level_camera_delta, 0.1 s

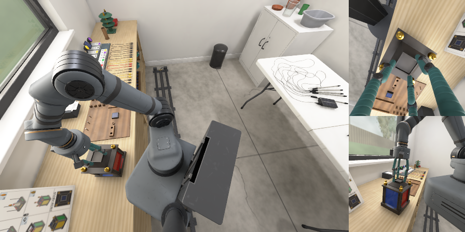R -392 642 167, 0 100 0, -27 0 -96, 68. Base. Camera 839, 0 85 53, 100 0 0

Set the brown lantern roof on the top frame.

R500501500500500500510 B500500500
